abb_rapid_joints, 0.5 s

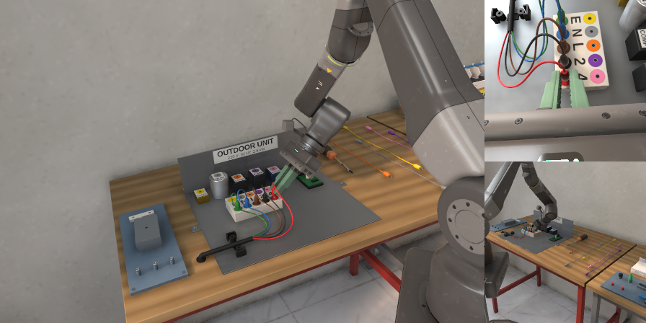R joints 44 51 86 55 60 -128, 484 -239 835, 48 52 -71, 74 -67 0, 11. Torso joints 438. Base. Camera 168 496 1333, 43 -78 -46, -89 -44 -10
MoveAbsJ [43.7,51.2,85.7,55.1,59.7,-127.6], vmax, fine, tool0;
g_MoveTo 10.6;
Set_torso [438.1];
Set_base [0.0,0.0,0.0];

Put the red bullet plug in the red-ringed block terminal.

MoveAbsJ [43.5,52.8,85.4,55.6,58.7,-128.8], vmax, fine, tool0;
g_MoveTo 0.5;
